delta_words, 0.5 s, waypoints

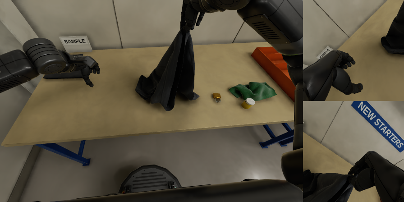R 109 187 439, -4 94 34, -9 -34 94, 0, tips 16 34 123, 20 46 124, 3 43 124, -13 47 121, -28 49 109. L -254 383 406, 1 100 8, -8 8 -99, 60, tips 15 -9 124, 21 -84 125, 3 -85 125, -13 -85 122, -27 -87 109. Base. Head -5 52. Camera 585, 0 81 59, 100 0 0

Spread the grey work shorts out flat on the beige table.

R left 34 up 44 near 4 tipaway 5 tipleft 1t503528488i498483491m502495496r500501500l500501500 L left 1 close 1t500500500i500500500m500500500r500500500l500500500 B500500500 E500500
